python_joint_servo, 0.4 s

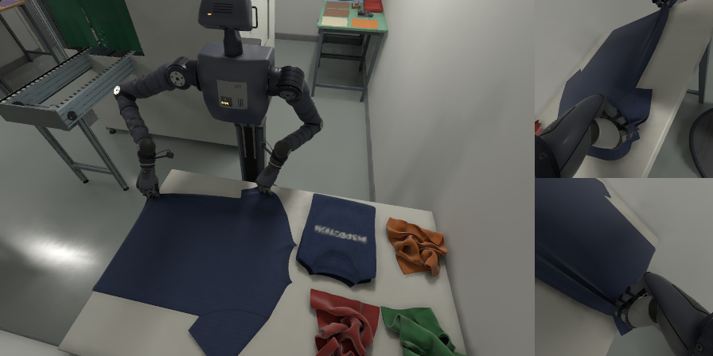R joints 2 71 -36 122 27 -47 50, 419 -310 848, 0 0 -100, 99 15 0, 1, tips 16 37 125, 22 52 126, 3 53 126, -12 47 122, -27 49 110. L joints -29 22 -9 140 20 -69 -9, 299 161 846, 0 0 -100, -85 52 0, 0, tips 15 -37 125, 21 -50 126, 4 -47 125, -12 -47 122, -28 -49 109. Torso joints 754. Base. Camera 1014 327 1767, -65 -13 -75, -20 98 -1
right.servo_j([0.042, 1.233, -0.621, 2.134, 0.463, -0.823, 0.864])
right.gripper.move(0.001)
right.move_thumb(0.016, 0.037, 0.125)
right.move_index(0.022, 0.052, 0.126)
right.move_middle(0.003, 0.053, 0.126)
right.move_ring(-0.012, 0.047, 0.122)
right.move_little(-0.027, 0.049, 0.110)
left.servo_j([-0.509, 0.377, -0.163, 2.437, 0.346, -1.210, -0.150])
left.gripper.move(0.000)
left.move_thumb(0.015, -0.037, 0.125)
left.move_index(0.021, -0.050, 0.126)
left.move_middle(0.004, -0.047, 0.125)
left.move_ring(-0.012, -0.047, 0.122)
left.move_little(-0.028, -0.049, 0.109)
torso.move(0.754)
base.move(0.000, 0.000, 0.000)

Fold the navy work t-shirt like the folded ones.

right.servo_j([-0.013, 1.291, -0.604, 2.147, 0.445, -0.770, 0.906])
right.gripper.move(0.000)
right.move_thumb(0.019, 0.073, 0.106)
right.move_index(0.019, 0.031, 0.116)
right.move_middle(0.005, 0.042, 0.120)
right.move_ring(-0.012, 0.048, 0.122)
left.servo_j([-0.542, 0.356, -0.194, 2.460, 0.294, -1.203, -0.143])
left.move_thumb(0.019, -0.074, 0.106)
left.move_index(0.019, -0.029, 0.115)
left.move_middle(0.005, -0.038, 0.120)
base.move(0.000, 0.000, 0.001)
